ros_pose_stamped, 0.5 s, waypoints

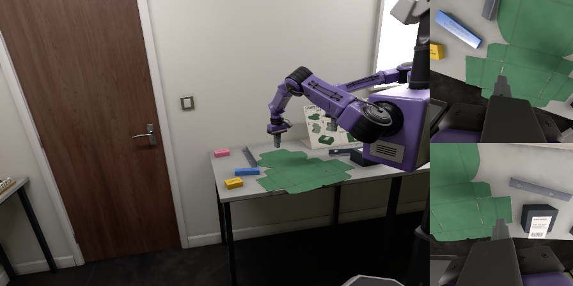R 493 -183 204, -1 0 -100, -16 -99 0, 0. L 595 150 170, -1 0 -100, -17 -99 0, 0. Base. Camera -370 1048 695, 83 -44 -35, -50 -86 -10
right_pose: {position: {x: 0.4935, y: -0.1833, z: 0.2044}, orientation: {x: 0.997, y: -0.079, z: -0.004, w: 0.001}}
right_gripper: {position: 0.0000}
left_pose: {position: {x: 0.5949, y: 0.1503, z: 0.1697}, orientation: {x: -0.996, y: 0.086, z: 0.003, w: 0.002}}
left_gripper: {position: 0.0000}
base: {forward: 0.0000, left: 0.0000, turn_left: 0.000}

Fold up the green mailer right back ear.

right_pose: {position: {x: 0.5370, y: -0.1729, z: 0.0918}, orientation: {x: 0.994, y: -0.105, z: 0.000, w: 0.002}}
left_pose: {position: {x: 0.6063, y: 0.1427, z: 0.0917}, orientation: {x: -0.995, y: 0.104, z: -0.001, w: 0.000}}
left_gripper: {position: 0.0001}
